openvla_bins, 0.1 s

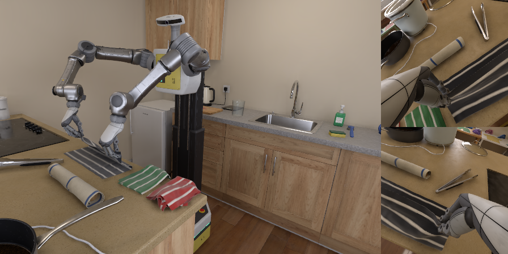R -584 41 1193, 41 83 37, -60 55 -58, 0, tips 17 44 135, 25 54 136, 7 54 136, -11 51 131. L -324 114 982, 17 80 58, 61 -55 58, 0, tips 18 -46 136, 27 -56 136, 6 -54 136, -11 -52 132. Base. Camera 1400, 4 -96 -28

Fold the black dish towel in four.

123 137 125 131 130 128 1 128 128 128 128 128 128 128 128 128 128 128 128 122 137 125 131 129 126 0 128 128 128 128 128 128 128 128 128 128 128 128 128 128 128
